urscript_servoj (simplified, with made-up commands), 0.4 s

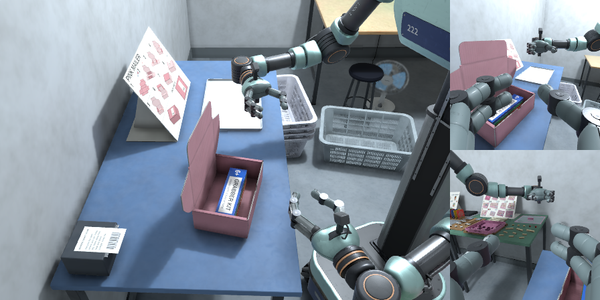R joints 5 27 83 116 -90 -2, 448 -180 276, 5 100 0, 100 -5 0, 57, tips 0 -38 146, 12 37 146, -12 37 147. L joints 27 17 55 104 -102 -6, 533 153 276, -4 -100 0, -100 4 0, 28, tips 0 23 146, 12 -22 147, -12 -22 147. Torso joints 828. Base. Camera 880 596 877, -27 -71 -65, -93 37 -2
right: servoj([0.0823, 0.4632, 1.4427, 2.0296, -1.5774, -0.0281])
right: rq_move(139)
right: set_thumb([0.000, -0.038, 0.146])
right: set_index([0.012, 0.037, 0.146])
right: set_middle([-0.012, 0.037, 0.147])
left: servoj([0.4781, 0.2907, 0.9655, 1.8087, -1.7760, -0.1079])
left: rq_move(199)
left: set_thumb([0.000, 0.023, 0.146])
left: set_index([0.012, -0.022, 0.147])
left: set_middle([-0.012, -0.022, 0.147])
set_torso([0.828])
set_base([0.000, 0.000, 0.0000])

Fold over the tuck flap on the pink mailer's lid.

right: servoj([0.0881, 0.4603, 1.4345, 2.0266, -1.5804, -0.0283])
left: servoj([0.4860, 0.2884, 0.9528, 1.8042, -1.7782, -0.1120])
left: set_thumb([0.000, 0.024, 0.146])
left: set_index([0.012, -0.022, 0.146])
set_base([0.047, 0.040, -0.1498])
